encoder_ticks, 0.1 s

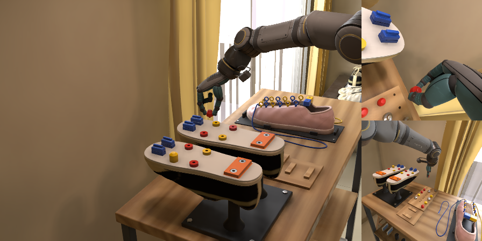R joints 2 50 -22 60 52 50 -63, 660 -73 147, 1 0 -100, 92 40 1, 6, tips 17 26 105, 13 52 105, 5 37 53. Torso joints 582. Base. Camera 142 851 612, 50 -76 -42, -85 -53 -6
2071,2619,1794,2735,2642,2616,1328,6,17,26,105,13,52,105,5,37,53,582,0,0,2048

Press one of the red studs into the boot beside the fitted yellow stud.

1983,2506,1746,2815,2605,2636,1393,0,15,41,100,15,38,101,5,37,53,583,0,0,2048
